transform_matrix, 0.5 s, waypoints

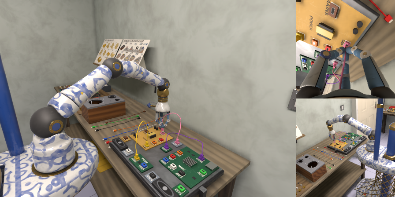R 636 29 104, -7 -12 -99, 100 -7 -6, 1, tips 0 -9 147, 8 5 147, -6 4 145. Base. Camera 17 -637 588, 57 75 -33, 80 -60 2
matrix: 0.065 0.995 -0.071 0.636 0.990 -0.073 -0.123 0.029 -0.128 -0.063 -0.990 0.104; gripper: 0.001; thumb: 0.000 -0.009 0.147; index: 0.008 0.005 0.147; middle: -0.006 0.004 0.145
base: 0.000 0.000 0.000

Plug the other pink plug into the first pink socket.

matrix: 0.065 0.995 -0.071 0.636 0.990 -0.073 -0.123 0.032 -0.128 -0.062 -0.990 0.102; gripper: 0.000; thumb: 0.000 -0.008 0.146; index: 0.007 0.004 0.146; middle: -0.005 0.002 0.145
